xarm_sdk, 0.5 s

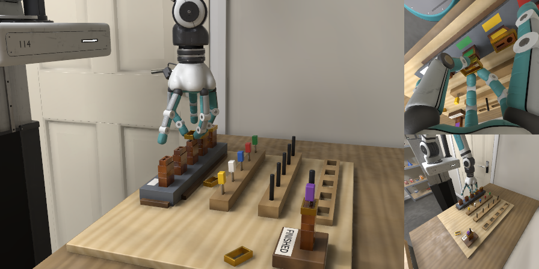R 416 164 117, 0 0 -100, 99 14 0, 21, tips 0 -18 147, 96 -31 142, 10 16 146, -11 15 147, -94 -31 143. Base. Camera 853 -639 343, -44 86 -25, 89 46 -1
arm.set_servo_cartesian([415.6, 164.1, 117.2, 179.8, 0.1, 98.3])
arm.set_gripper_position(111)
arm.move_thumb(0.0, -17.6, 147.1)
arm.move_index(96.3, -31.1, 142.0)
arm.move_middle(10.5, 15.6, 146.2)
arm.move_ring(-11.3, 14.7, 147.4)
arm.move_little(-94.2, -31.0, 142.9)
base.move(0.0, 0.0, 0.0)

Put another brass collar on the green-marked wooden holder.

arm.set_servo_cartesian([415.7, 164.0, 109.9, 181.2, 2.7, 99.9])
arm.set_gripper_position(32)
arm.move_thumb(0.0, -11.0, 143.4)
arm.move_index(96.2, -31.1, 142.1)
arm.move_middle(9.5, 10.8, 144.3)
arm.move_ring(-9.1, 8.7, 144.4)
arm.move_little(-93.6, -30.8, 143.4)
